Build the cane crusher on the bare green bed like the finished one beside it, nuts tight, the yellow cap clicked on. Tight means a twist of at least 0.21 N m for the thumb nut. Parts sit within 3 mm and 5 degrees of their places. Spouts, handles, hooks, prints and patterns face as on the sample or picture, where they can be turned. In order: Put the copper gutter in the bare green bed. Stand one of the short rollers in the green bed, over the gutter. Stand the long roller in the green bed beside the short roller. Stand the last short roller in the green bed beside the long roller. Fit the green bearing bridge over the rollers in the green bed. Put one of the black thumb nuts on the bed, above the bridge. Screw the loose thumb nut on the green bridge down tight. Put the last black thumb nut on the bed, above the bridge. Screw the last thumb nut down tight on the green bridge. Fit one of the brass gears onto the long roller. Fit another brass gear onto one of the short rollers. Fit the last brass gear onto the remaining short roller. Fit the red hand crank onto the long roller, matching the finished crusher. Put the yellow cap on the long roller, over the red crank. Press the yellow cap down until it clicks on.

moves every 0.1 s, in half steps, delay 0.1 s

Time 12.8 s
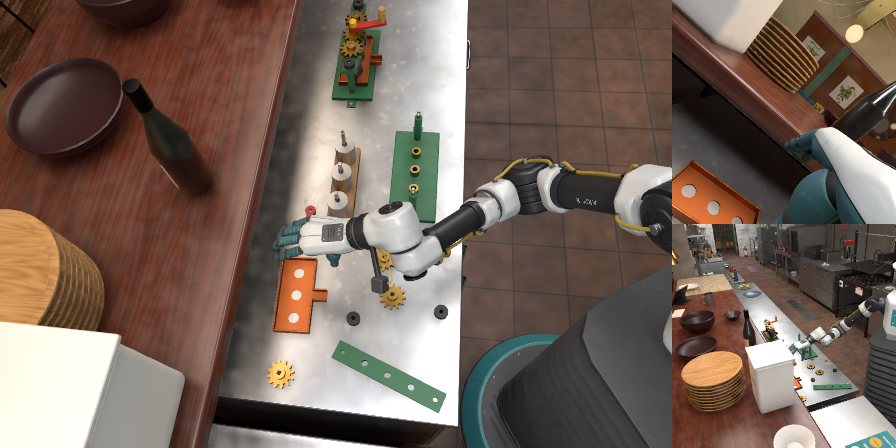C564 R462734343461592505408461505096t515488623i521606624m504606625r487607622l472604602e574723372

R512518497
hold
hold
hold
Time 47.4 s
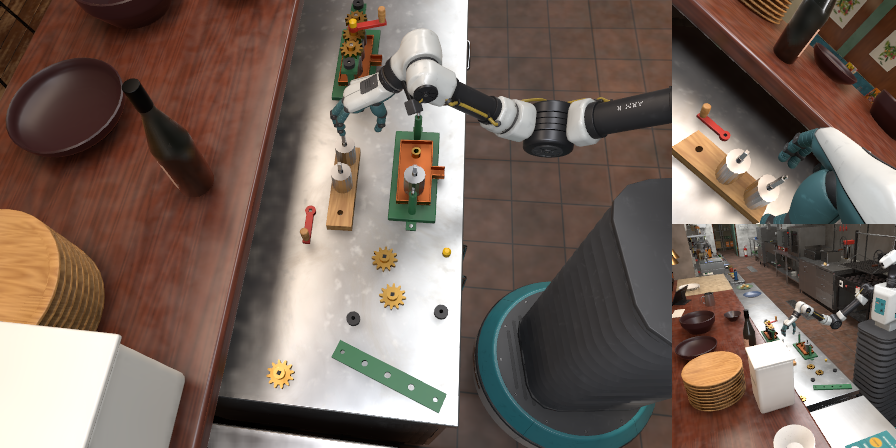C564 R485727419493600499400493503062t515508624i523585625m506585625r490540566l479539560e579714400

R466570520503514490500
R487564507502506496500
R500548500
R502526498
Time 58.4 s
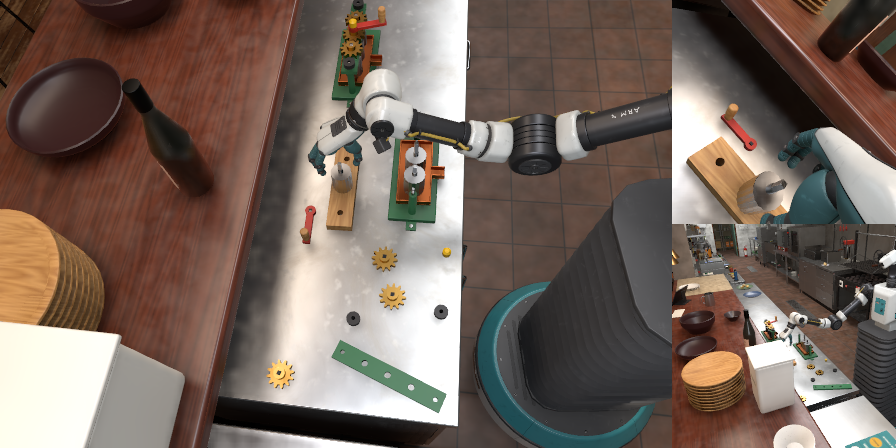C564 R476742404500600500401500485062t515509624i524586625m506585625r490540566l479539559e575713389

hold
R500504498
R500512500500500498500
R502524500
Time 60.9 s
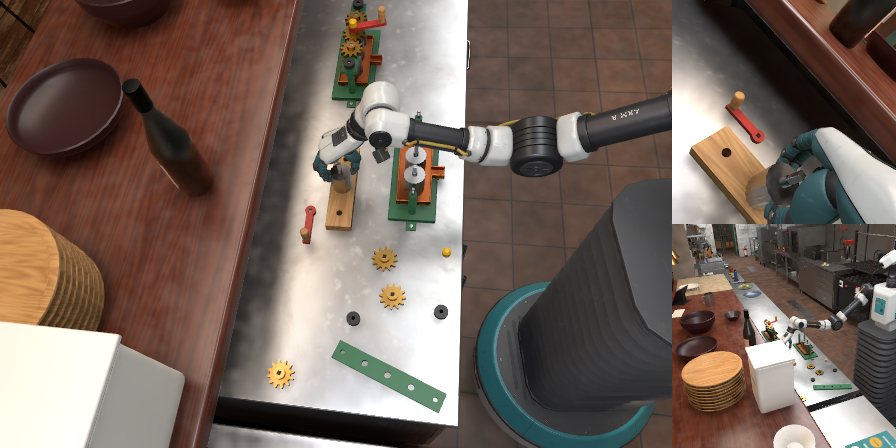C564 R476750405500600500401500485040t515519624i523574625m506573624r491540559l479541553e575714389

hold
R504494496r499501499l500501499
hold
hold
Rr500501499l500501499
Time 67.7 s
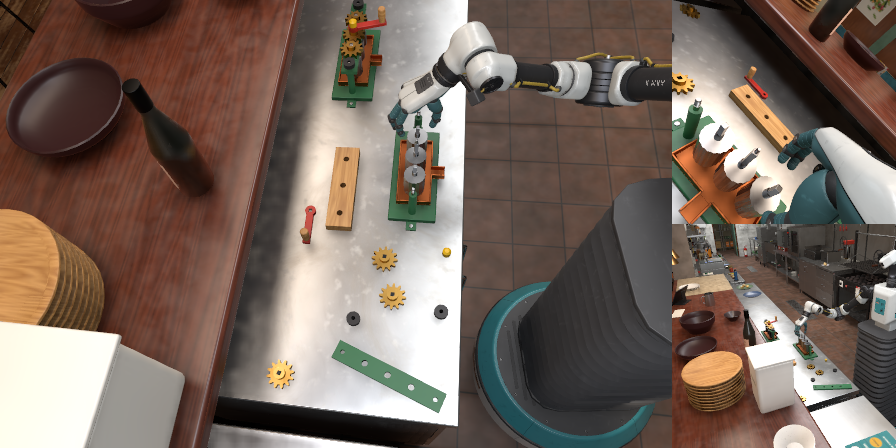C564 R520731421497600498402496482056t515511624i523582625m506582625r490540566l478540559e617719431

R472446431493480525500t500501500i500499500m500499500r499500500l501500500
R468470423491478529500
R465484419491476529500r500500501
R462494411491472527500
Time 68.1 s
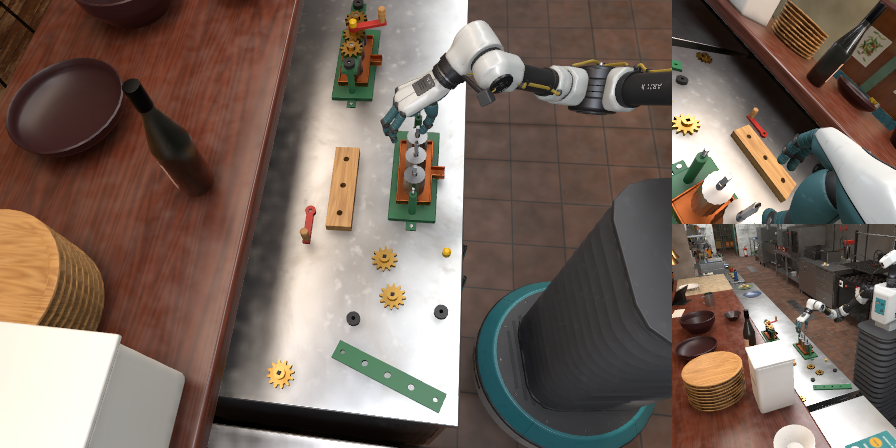C564 R513724407479597491408477469053t515513624i523581625m506581625r490540566l479540559e613723424

R458498404492470523500
R453502398496470515500
R451508397499470508500
R453522402498470504500
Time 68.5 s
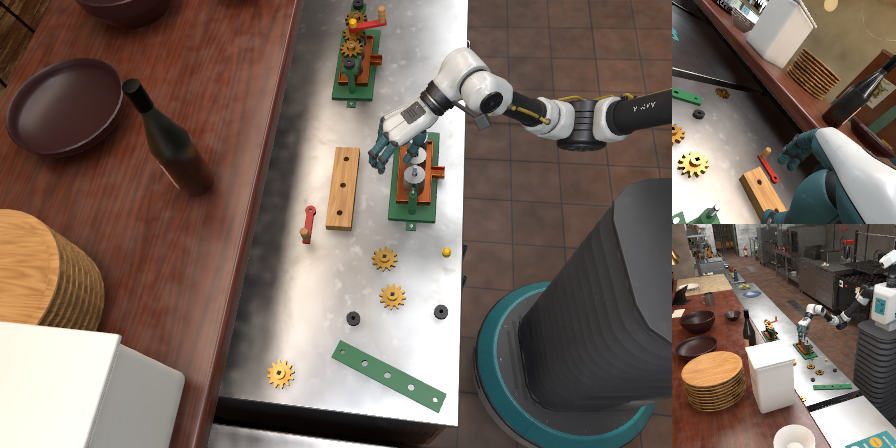C564 R504724387471594482419466452054t515512624i523581625m506581625r490540566l479539559e602730405

R461540414500474502500
R474554440500482500500
R486558467500490500500
R497548488
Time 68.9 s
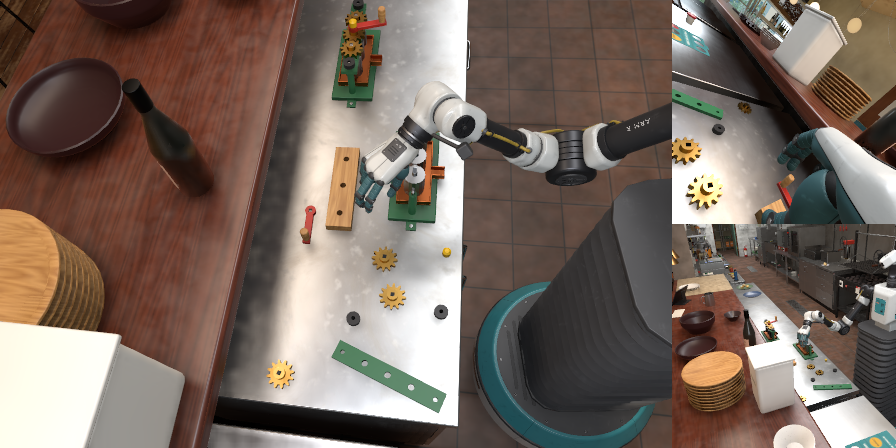C564 R497734375474594478427466441054t515512624i523581625m506581625r490540566l479539559e597732391

R502532496
hold
R502502498
hold
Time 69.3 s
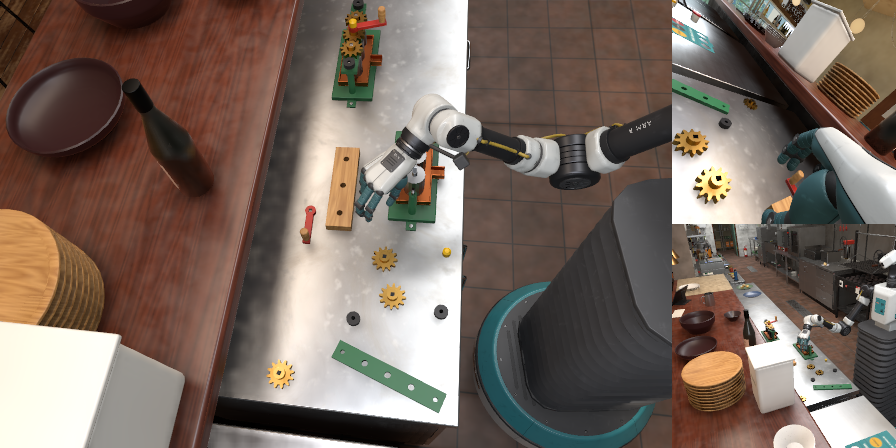C564 R497739374474594478427466441054t515512624i523581625m506581625r490540566l479539559e598732391

hold
B499502500
B496510502
B491521503
B487532505
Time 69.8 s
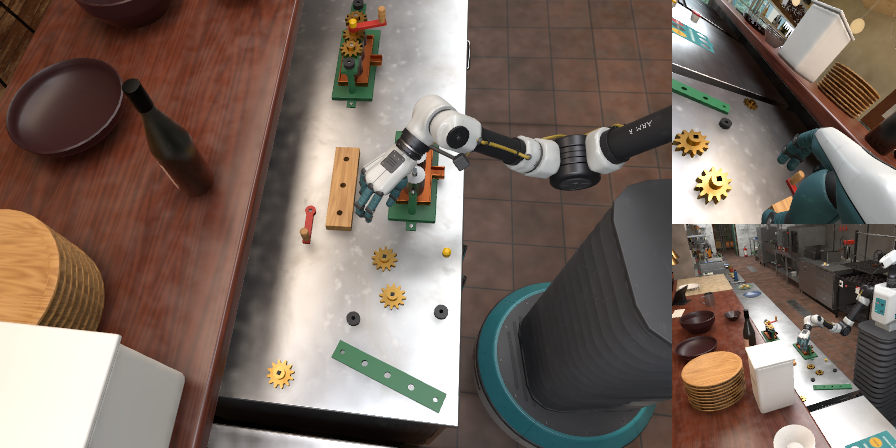C564 R498740373474594478427466441054t515512624i523581625m506581625r490540566l479539559e600733386

B484541506
B482546507
B481548507
R500498504 B481546508
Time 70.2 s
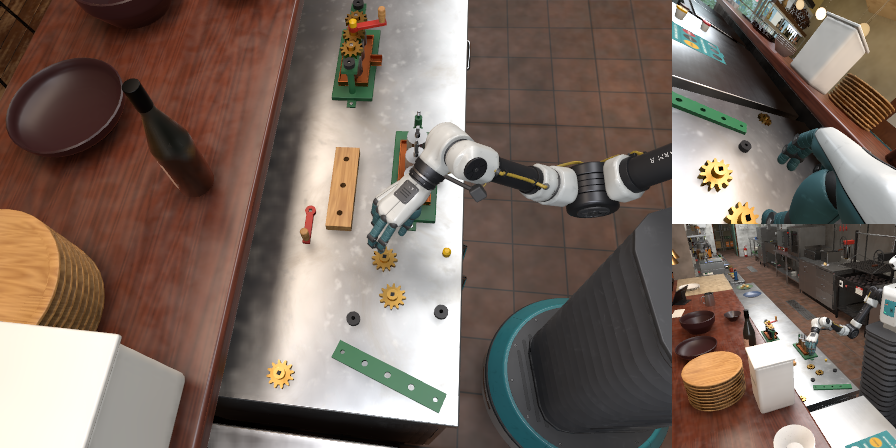C564 R505739349474594478428466439054t515512624i523581625m506581625r490540566l479539559e607733366

B482543507
R500498504 B485536506
B489527504
B493518503
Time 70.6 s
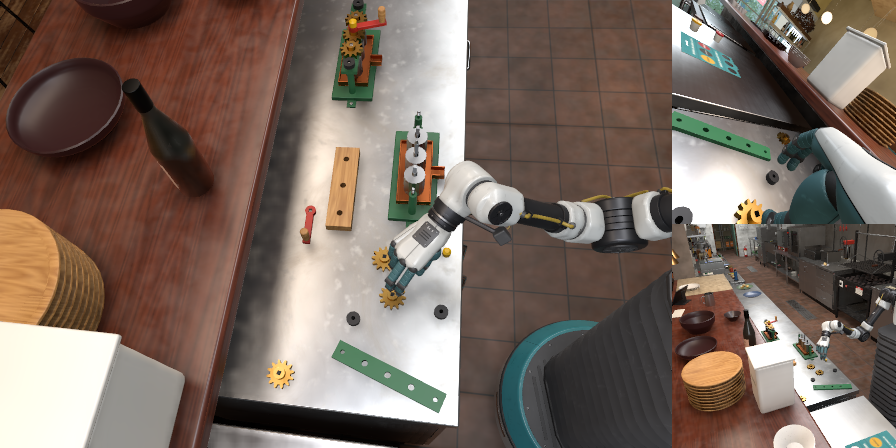C564 R512739330474594477429466438054t515512624i523581625m506581625r490540566l479539559e612732350

hold
hold
hold
hold
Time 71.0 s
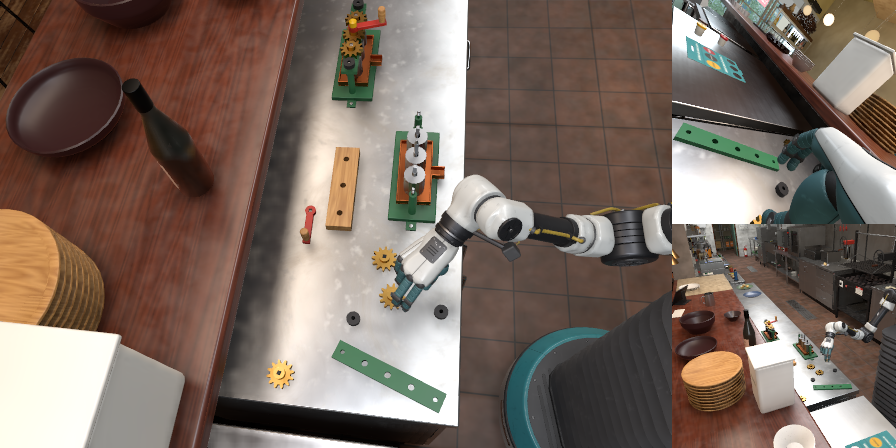C564 R513739327475594477429466438054t515512624i523581625m506581625r490540566l479539559e613733348

hold
hold
hold
hold
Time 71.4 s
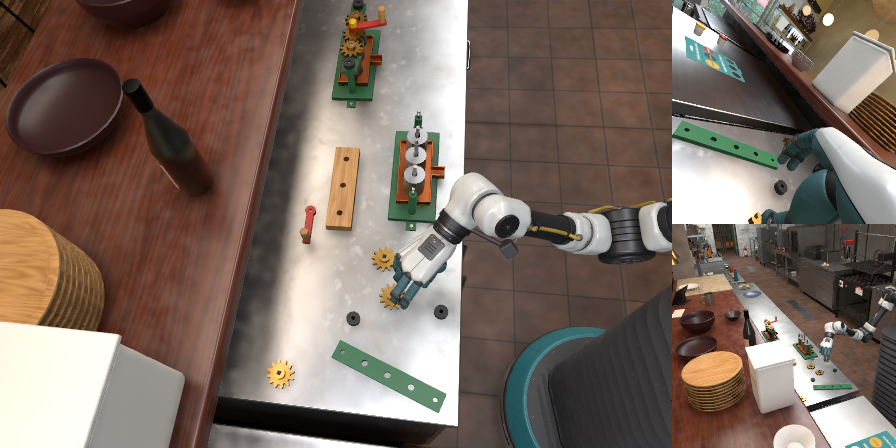C564 R513739327475594477429466438054t515512624i523581625m506581625r490540566l479539559e613733348

hold
R497500490502498498500
R494506479504494496500
R483514458509488493500
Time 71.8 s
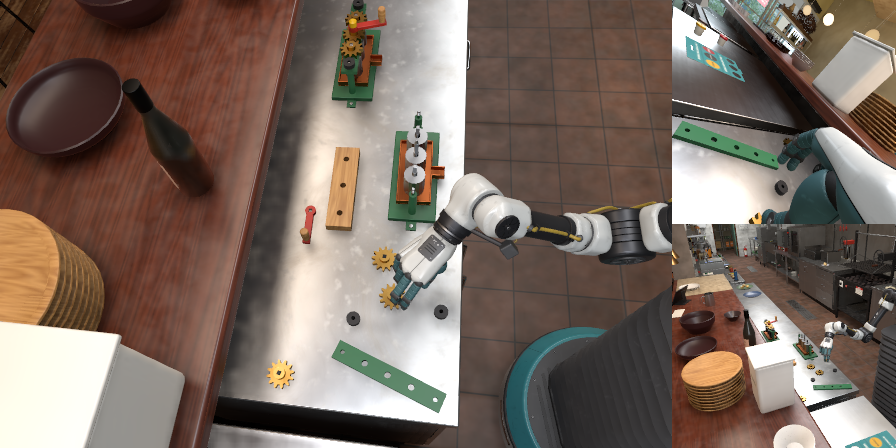C564 R512739326476594477430467437054t515512624i523581625m506581625r490540566l479539559e611732345

R474526440513484489500
R463532419517478486500
R460540408520474484500
R460540404522472484500
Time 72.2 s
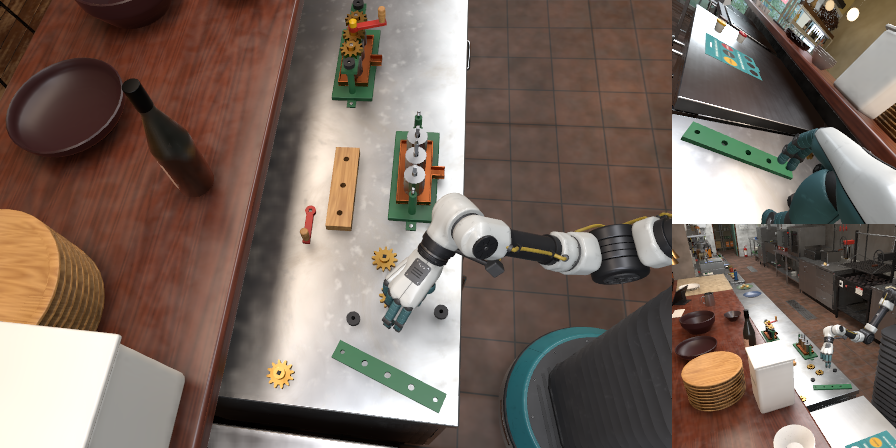C564 R506746314486598483436478426054t515512624i523581625m506581625r490540566l479539559e600725331

R462538408523472486500
R467538419521476488500
R473540434517480490500
R483538456512488495500
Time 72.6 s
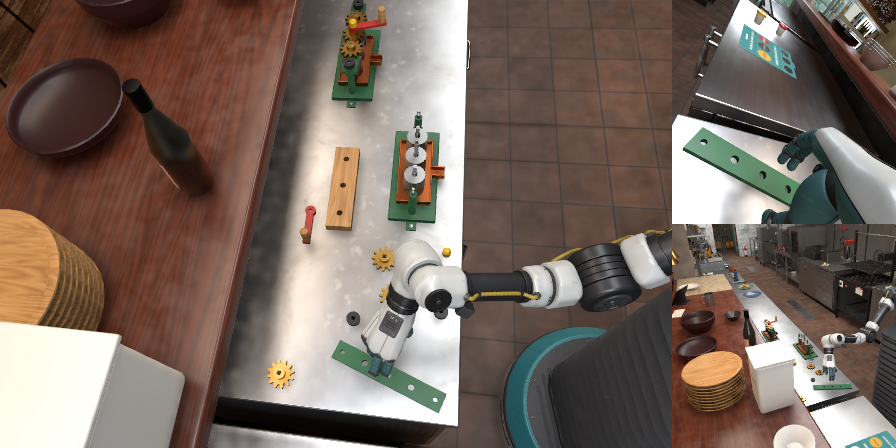C564 R499754297498600496449496414054t515512624i523581625m506581625r490540566l479539559e587709319

R494530479
R503520494
R504506500500500500500
hold
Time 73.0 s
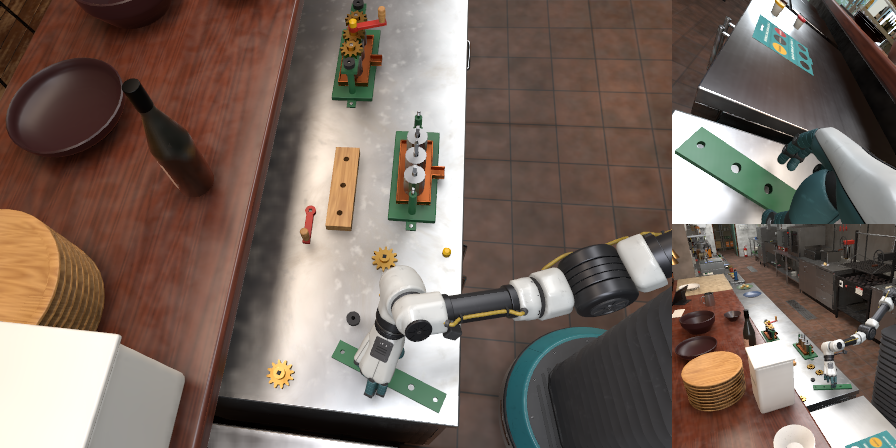C564 R497760293500600500453500412054t515512624i523581625m506581625r490540566l479539559e585706318

R502496498
hold
R504500498
R504504498
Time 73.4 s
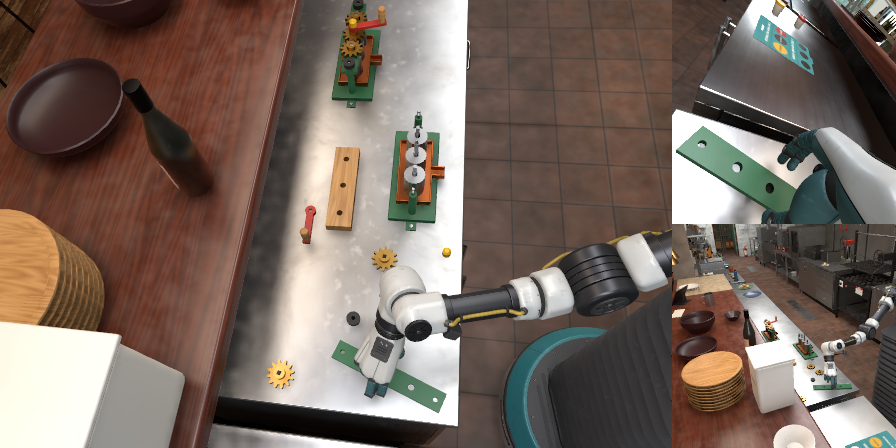C564 R497760293500600500453500412054t515512624i523581625m506581625r490540566l479539559e585705318

R502510496
R502520496
R502524498
R502522500
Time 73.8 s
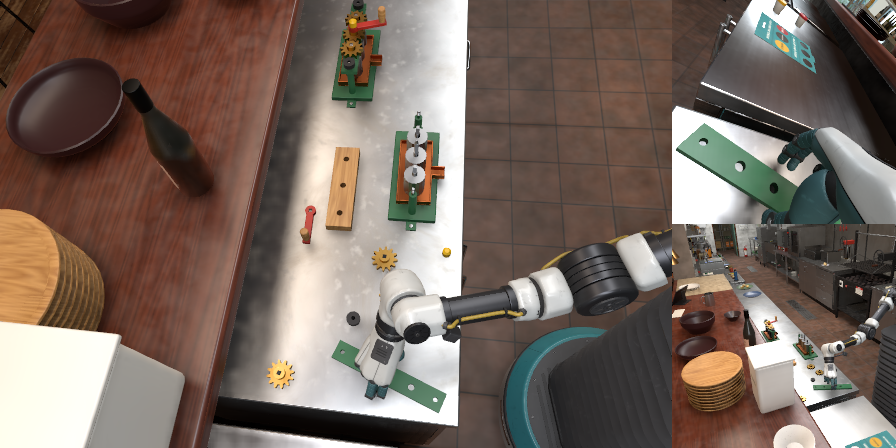C564 R497764293500600500453500412054t515512624i523581625m506581625r490540566l479539559e584704318

R502512498
R502504498
hold
hold
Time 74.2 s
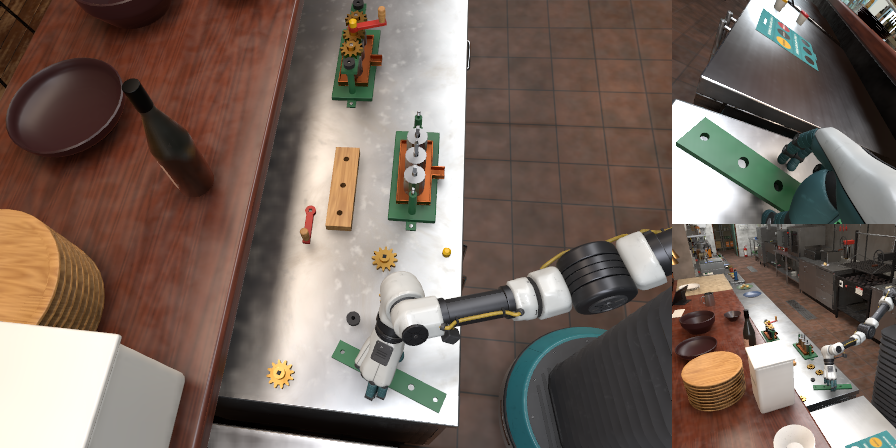C564 R497766293500600500453500412054t515512624i523581625m506581625r490540566l479539559e584703318

Rt500509500i500492500m500492500
Rt500512500i500488500m500488500
Rt500512500i500488500m500488500
Rt500510500i500495500m500495500
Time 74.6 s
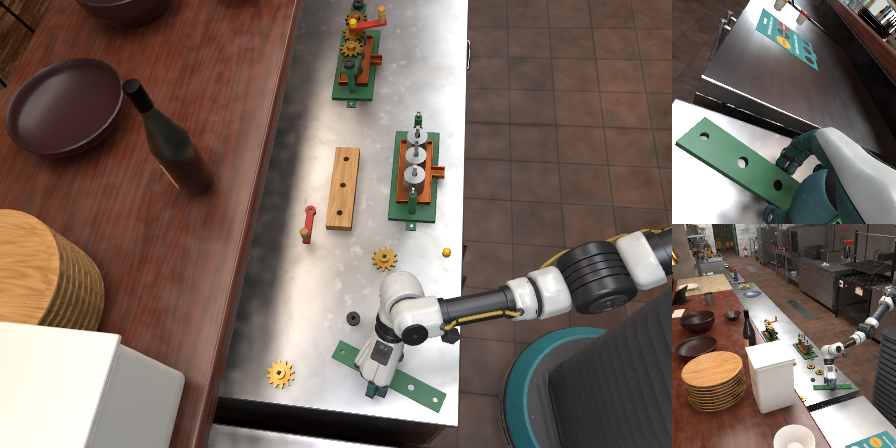C564 R497766293500600500453500412038t515519625i524571626m506571625r490540566l479539559e584703318

Rt501507499m500497499r500500499
R506504497500500500500t502521495i499491498m500491497r500500497l500500498
Rt503533489i498485495m500485494
Rt503534488i498484495m499484493r500500497l501500497
Rt503535488i498481495m499481493r500500497
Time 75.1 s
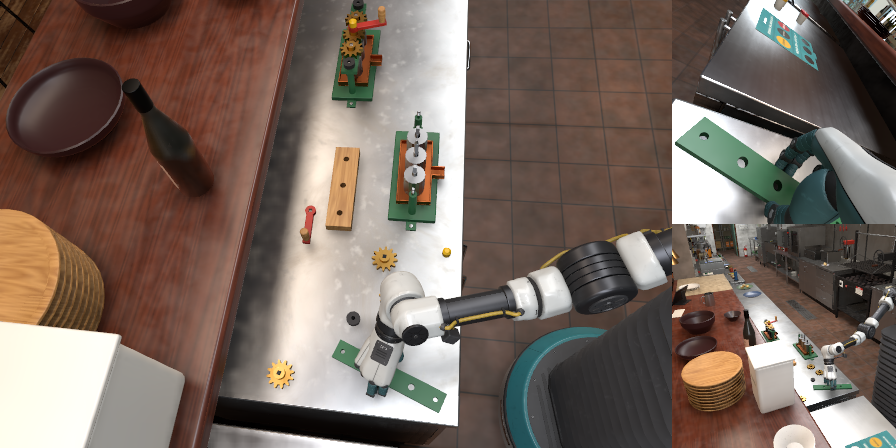C564 R497766293500600500452500412034t515522624i523571625m507571625r490540563l479540557e584703318

Rr500500497l501500498
Ri498481495r500500497l500500498
Rr500500497l500500498
Rt503534489i498483495m499483494l500500498
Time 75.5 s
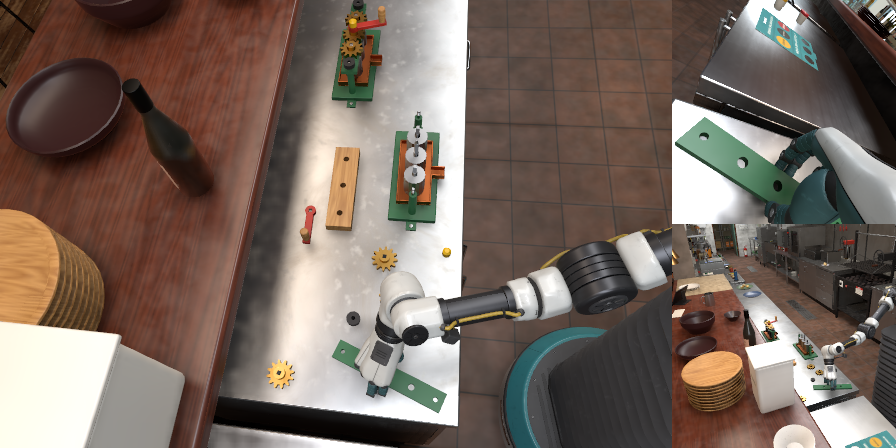C564 R497766293500600500452500412034t515521624i523570625m506570625r491540559l479540554e584703318

Rt503532490i499484496m499484495r500501497l500501498
R506494497t503531490l500501498
R506484497t503530491i499485496m500485495
R504460498t503529491r499501499l500501499
R502430498t502528492i498486496m500486495l500501499
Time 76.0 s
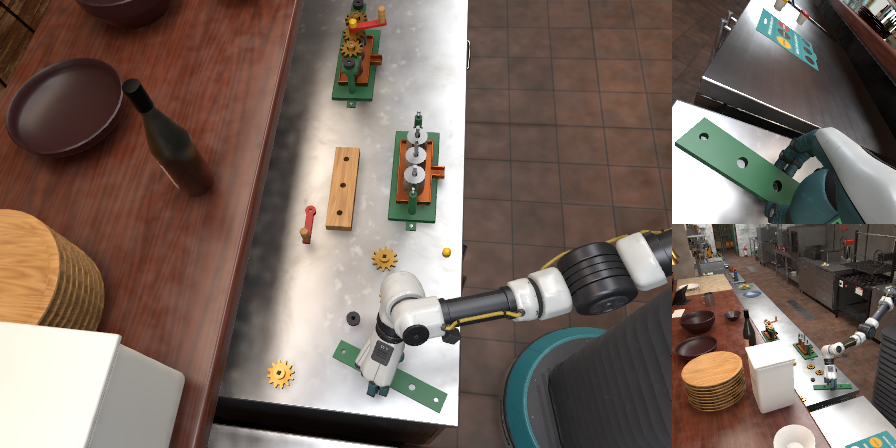C564 R498765293501600500453500412034t515521624i524570626m506570626r491541557l479541552e585705317

R502400502500502502500t502527492r499502499
R505386508
R506380521500506500500t502526493
R508384539500512500500
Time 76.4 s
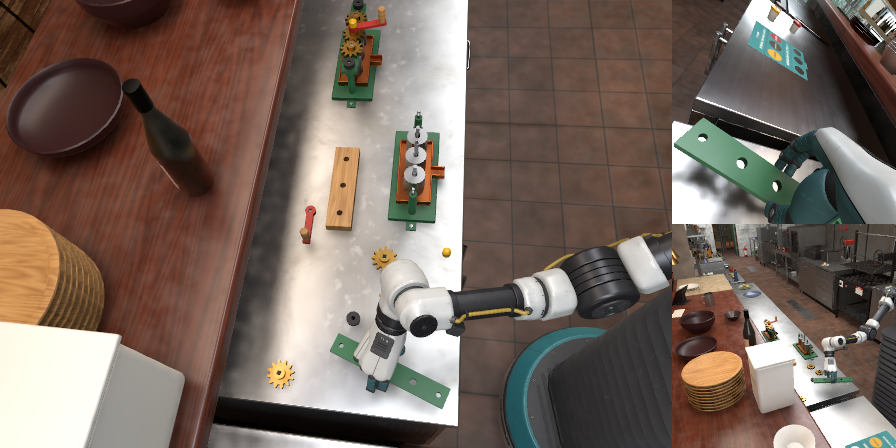C564 R498747294499600500452500412034t515521624i524570625m507570626r490543556l478542551e586706317

R513398561500520500500
R517412581500524500500i498487497
R522436596500528498500
R524454608502532498500t503527492
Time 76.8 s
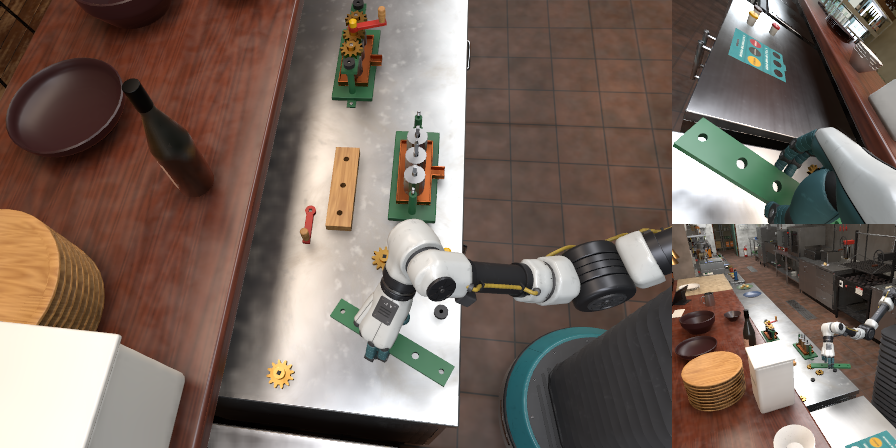C564 R500728307499600500440499420035t515521625i524570626m507570626r490543556l478542551e586709324

R524472614502534498500
R522480614500534500500
R522488614500534500500t502528492i499485496
R524490616500534500500
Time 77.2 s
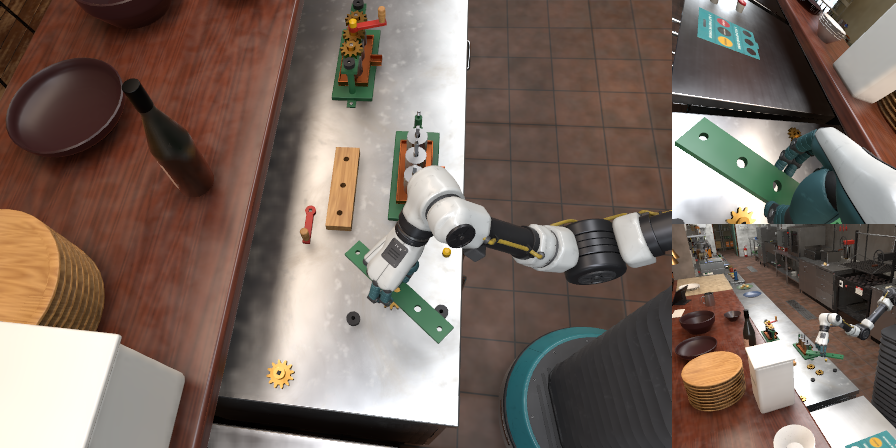C564 R504724330500600500423500436035t515521624i523570626m507570626r490543556l478542551e590715339

R524490616500534500500
R524490616500534500500
R524492616502534500500
R524492616502536500500
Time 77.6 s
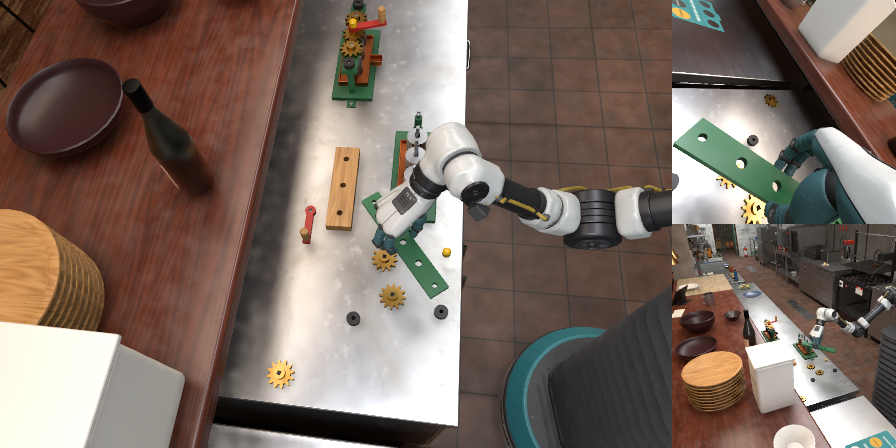C564 R509723354500600500410500456034t515521624i524570626m507570626r490543556l478542551e596717357

R524492616500536500500
R524492616500536500500
R524492616502534500500
R522492616502534500500
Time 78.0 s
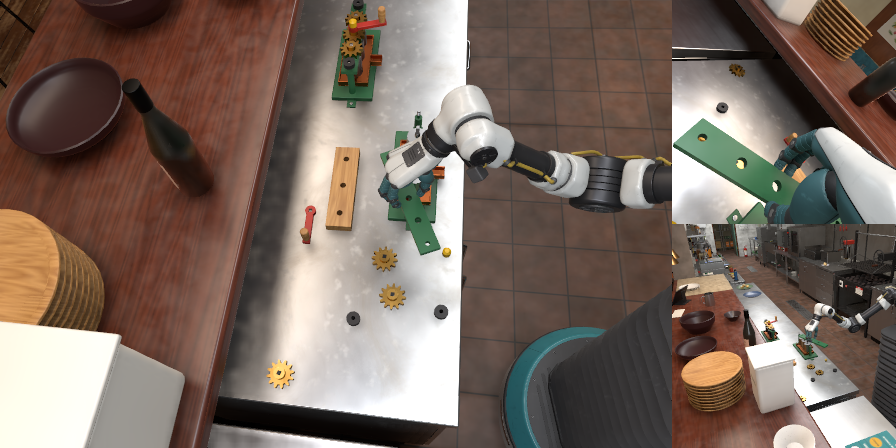C564 R513723378500600500402500479034t515521624i524570626m507570626r490543556l478542551e604715374

R522494616500534500500
R524494614500534500500
R523498602502532500500
R519502584502526500500
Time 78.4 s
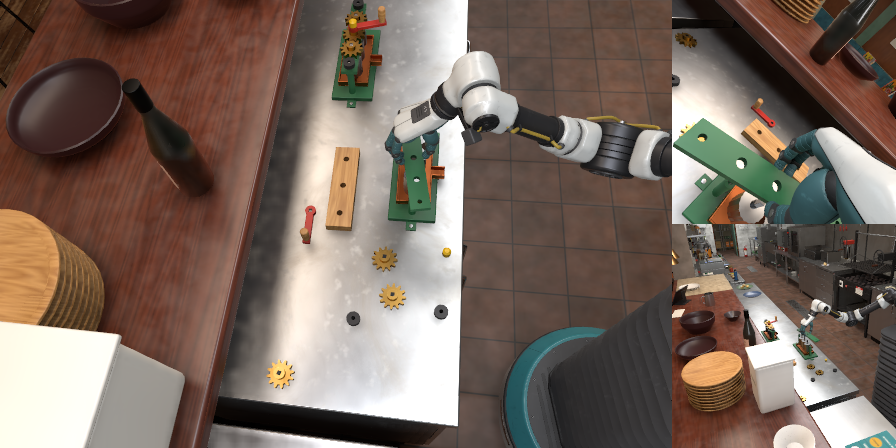C564 R517723401500600500400500502034t515521624i524570626m507570626r490543556l478542551e612710387

R514508555500518500500
R507514525
R503510506t503527492i498486496
hold
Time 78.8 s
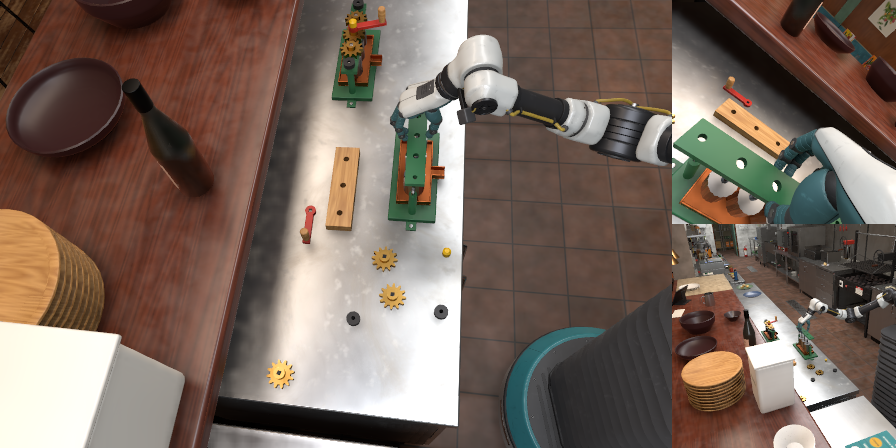C564 R519726411500600500401500513034t515521624i524570626m507570626r490543556l478542551e614709390

R504496498
hold
Rt503528492m498485494
hold
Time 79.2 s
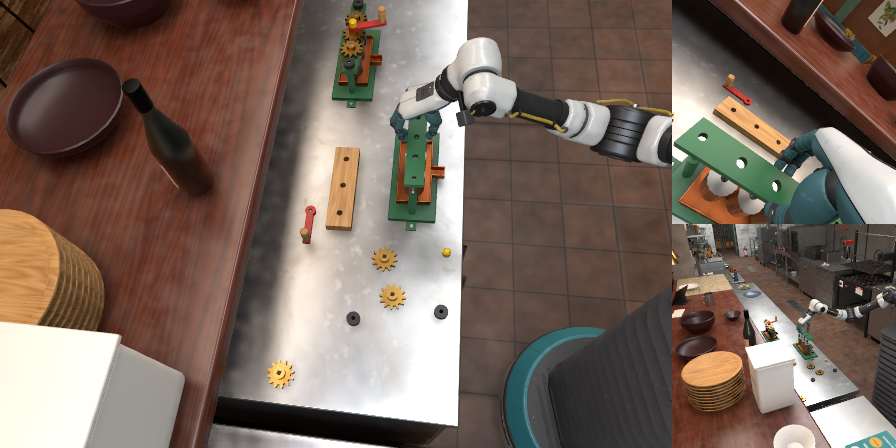C564 R519727411500600500401500513034t515521624i524570626m507570626r490543556l478542551e615709390

hold
R502492496
Rt502530491i498485496
hold
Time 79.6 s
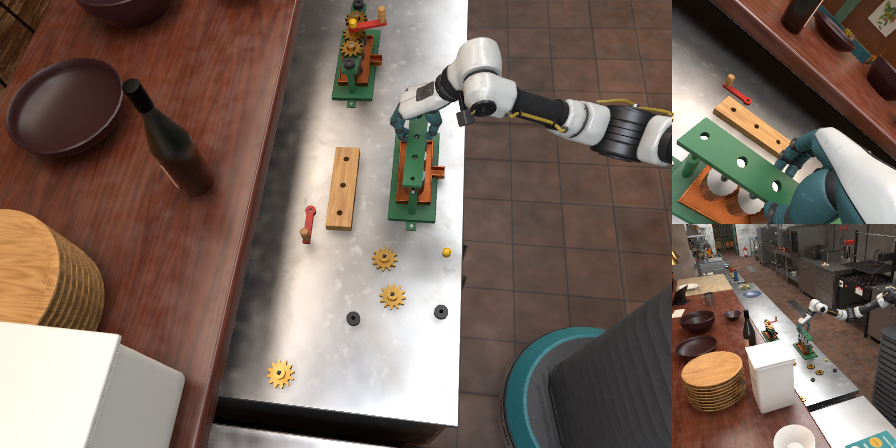C564 R519726411500600500401500513034t516521625i524570626m505570625r490543556l478542551e615709390

R504492498
hold
hold
R504494498498498502500
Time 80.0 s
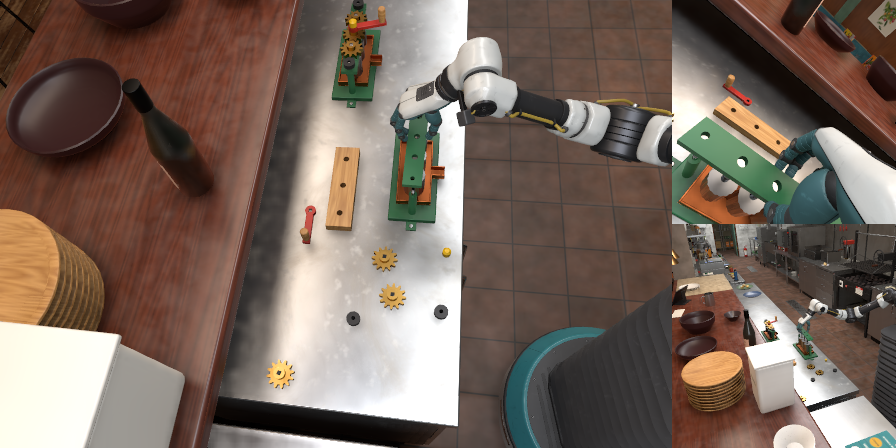C564 R519726411500600500401500513034t516521625i523570626m505570625r490543556l478542551e615709390

R504496500
R504500500498496502500
R502502500496496500500
R502504500
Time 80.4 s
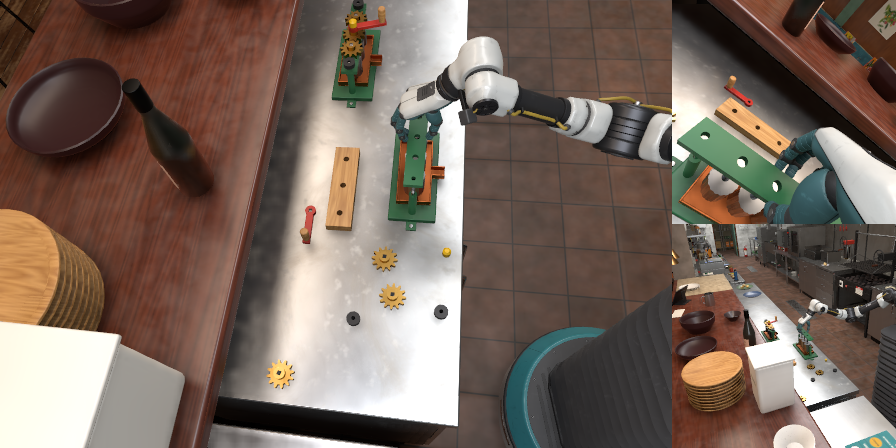C564 R520727411500600498401500510034t516521625i523570626m505570625r490543556l478542551e616708391

R502506498
R502508496t501530491
R502508496
R504504498
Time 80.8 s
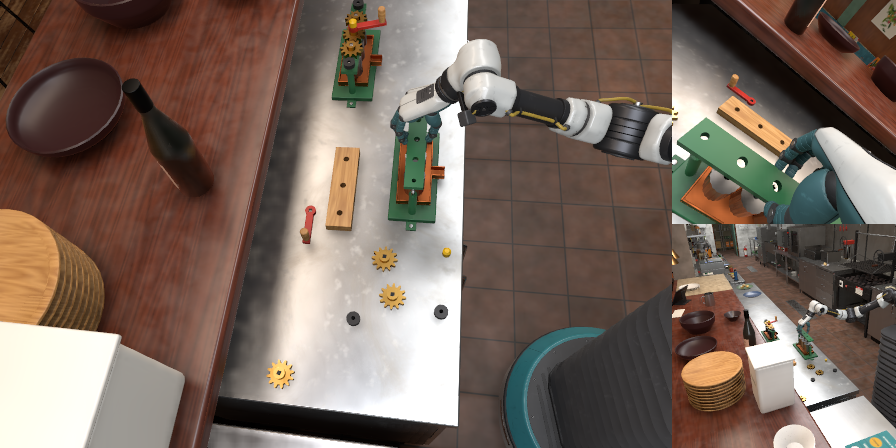C564 R519730411500600498401500510034t515521625i523570626m505570625r490543556l478542551e616709391

R504498498
hold
hold
R502498498500502502500t501529492m500486495
R502504496
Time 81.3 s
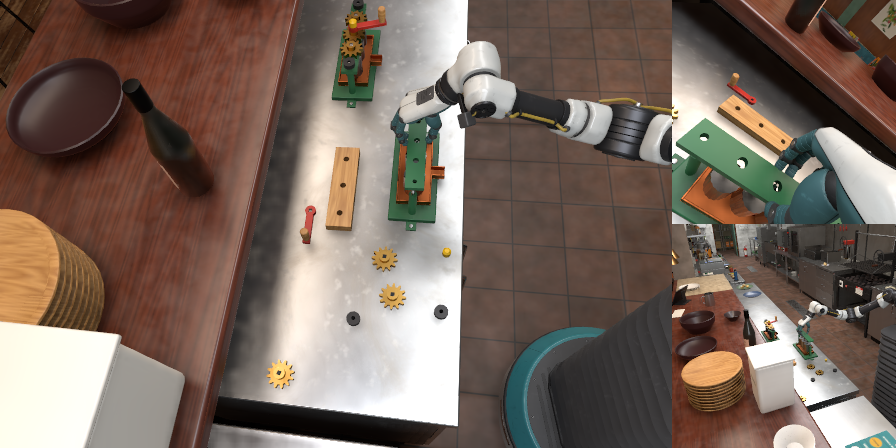C564 R519731411499600498401500510034t515521625i523570626m505570625r490543556l478542551e617709391

R502510496
R502510498500502500500
hold
R504498498t503528492i499486496m500486495
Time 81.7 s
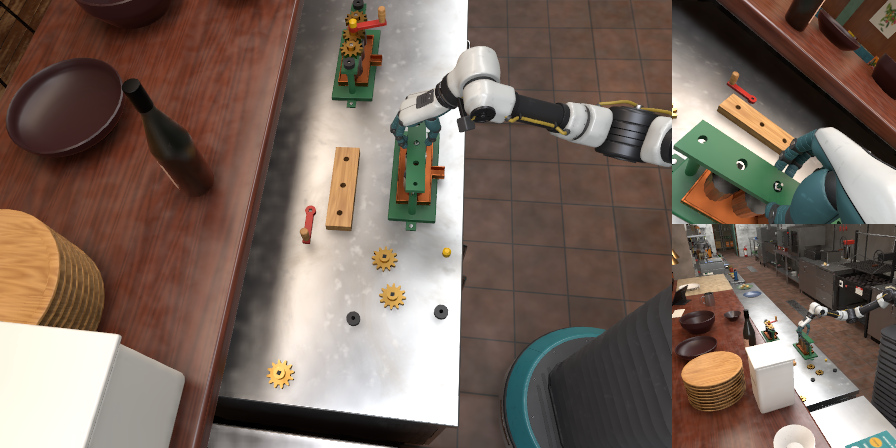C564 R519734411499600497401499512034t514520625i523569626m506570625r490543556l478542551e617711390

hold
hold
hold
R502494498502502500500
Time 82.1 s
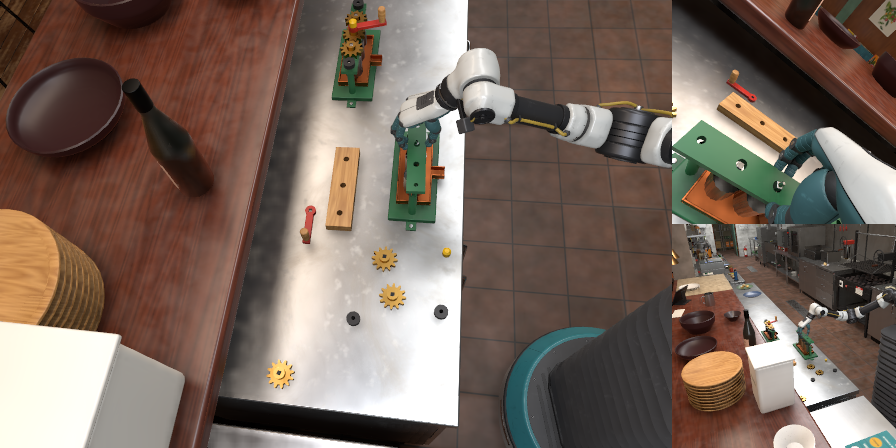C564 R519734411499600497401499512034t514520625i524569626m506570625r490543556l478542551e617711390

R502496498502504500500
R502500498502504500500
R502502498502506500500
R502510498
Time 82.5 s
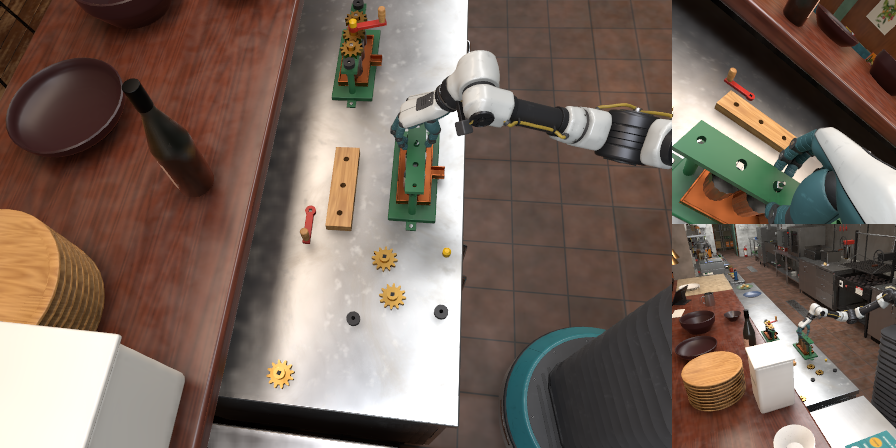C564 R519735411499600499401499515034t514520625i524569626m506570625r490543556l478542551e617712389

R502516496
R504516498
R504510498t504527492i498487496
R502502498
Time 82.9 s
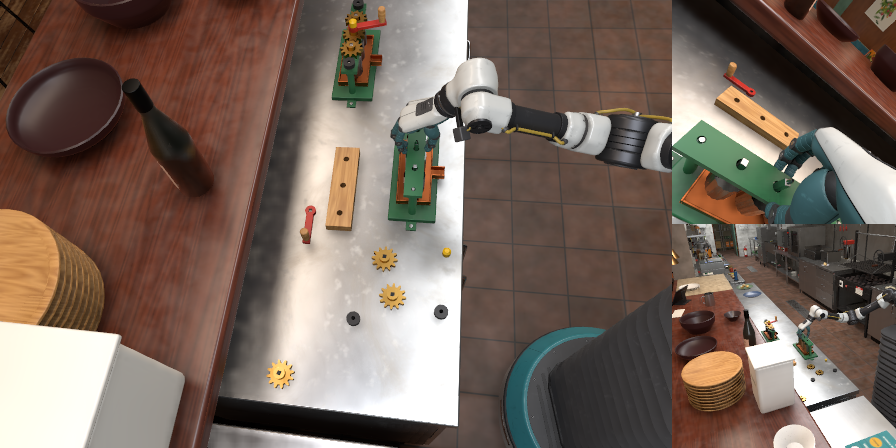C564 R519739411499600499401500516034t514520625i524569625m506570625r490543556l478542551e618713388

hold
Rt504529492
hold
Rt504530491i498486496
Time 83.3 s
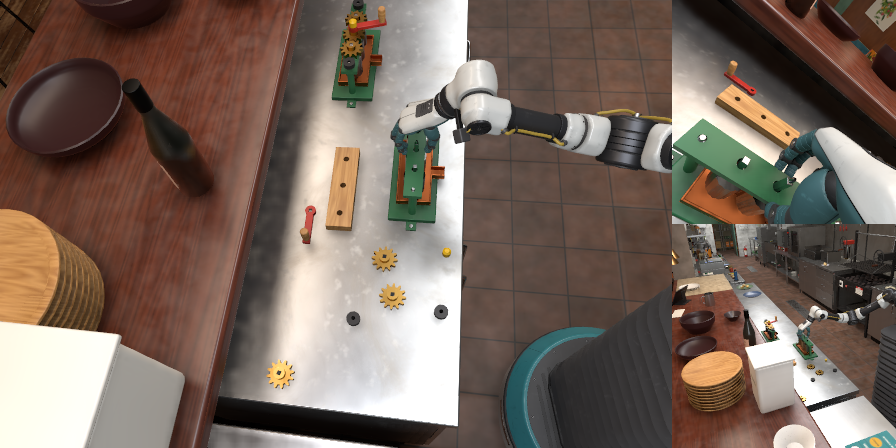C564 R519739411499600499401499516034t515520625i524569625m506570625r490543556l478542551e618714388

R502494498
R502496498502500502500
R502500498504500502500
R502504498
R502504498
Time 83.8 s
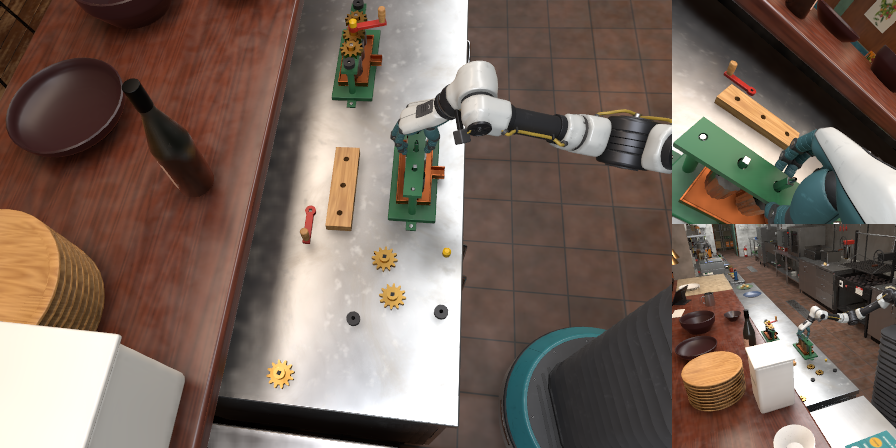C564 R519740411499600500401499515034t514520625i523569625m506570625r490543556l478542551e618714387

hold
hold
R502500496502500500500
R502496496506500499500
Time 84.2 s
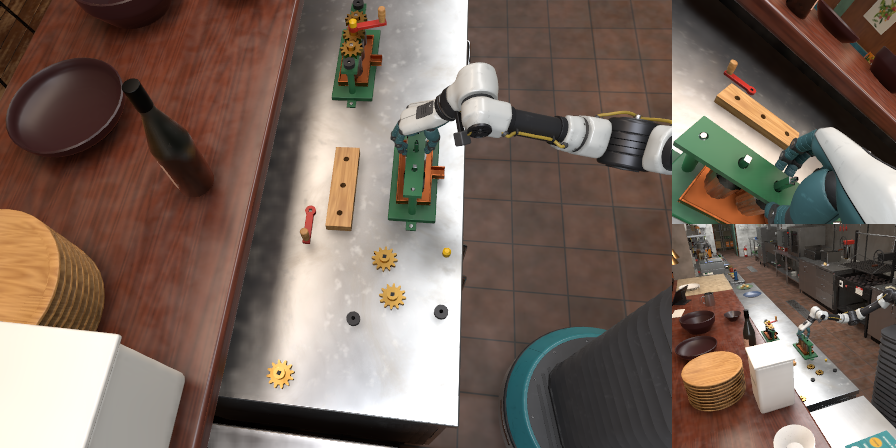C564 R519740411498600501401498515034t514520624i523569625m506570625r490543556l478542551e618714387

R502494496508500499500
R502492496508500499500
R502490496
R502494496
